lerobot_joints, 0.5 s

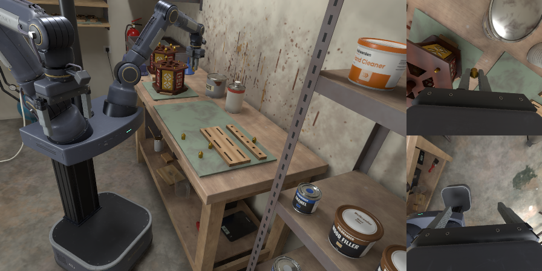R joints 9 -7 3 102 -20 84 -4, 330 -330 1187, 0 0 -100, 0 -100 0, 110. L joints 51 21 -38 71 12 71 -8, 154 696 1068, 0 0 -100, 98 -19 0, 18. Torso joints 578. Base. Camera 897 -729 1546, -35 79 -51, 89 45 10
{"right_j1.pos": 9.2, "right_j2.pos": -6.9, "right_j3.pos": 3.5, "right_j4.pos": 101.7, "right_j5.pos": -19.6, "right_j6.pos": 83.5, "right_j7.pos": -3.7, "right_grip.pos": 100, "left_j1.pos": 51.3, "left_j2.pos": 21.5, "left_j3.pos": -38.3, "left_j4.pos": 71.4, "left_j5.pos": 12.5, "left_j6.pos": 71.4, "left_j7.pos": -8.4, "left_grip.pos": 17, "t1.pos": 577.5, "forward.pos": 0.0, "left.pos": 0.0, "turn_left.pos": 0.0}

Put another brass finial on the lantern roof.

{"right_j1.pos": 9.2, "right_j2.pos": -6.9, "right_j3.pos": 3.5, "right_j4.pos": 101.8, "right_j5.pos": -19.6, "right_j6.pos": 83.5, "right_j7.pos": -3.7, "right_grip.pos": 100, "left_j1.pos": 69.2, "left_j2.pos": 26.5, "left_j3.pos": -40.2, "left_j4.pos": 53.3, "left_j5.pos": 21.5, "left_j6.pos": 85.1, "left_j7.pos": -10.7, "left_grip.pos": 0, "t1.pos": 577.5, "forward.pos": 0.0, "left.pos": 0.0, "turn_left.pos": 0.0}
